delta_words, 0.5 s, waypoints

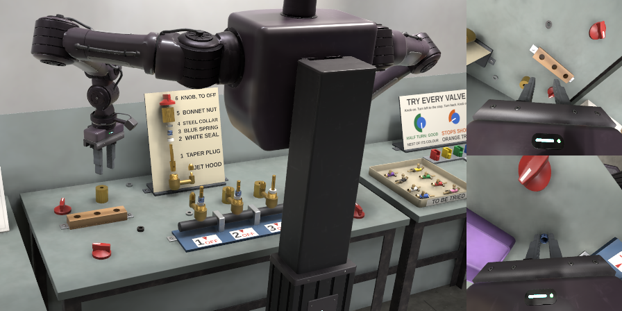R 319 882 1715, 0 100 0, -34 0 -94, 16. L -304 741 1588, 0 100 0, -51 0 -86, 37. Base. Camera 896, 2 40 92, 100 -6 0

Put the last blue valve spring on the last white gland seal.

R left 122 up 133 near 54 tipaway 0 close 4 L right 0 B500500500
